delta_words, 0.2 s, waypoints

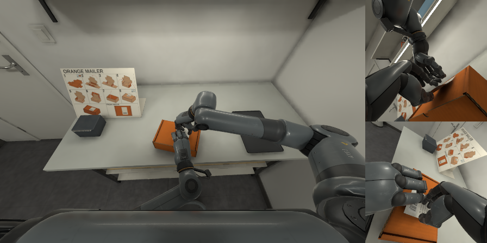R 13 512 337, 15 98 -8, -87 17 46, 24, tips 16 26 124, 25 67 125, 6 67 125, -14 67 121. L -13 510 294, -25 59 77, 7 80 -59, 24, tips 17 -27 124, 25 -67 125, 6 -67 125, -14 -67 121. Base. Head 0 52. Camera 1444, 0 79 62, 100 0 0

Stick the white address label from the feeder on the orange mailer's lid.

R left 1 down 8 near 2 tipaway 0 close 1t500500500i500501500m500500500r500500500 L away 1 open 1t500500500i500501500m500501500r500500500 B500500500 E500500
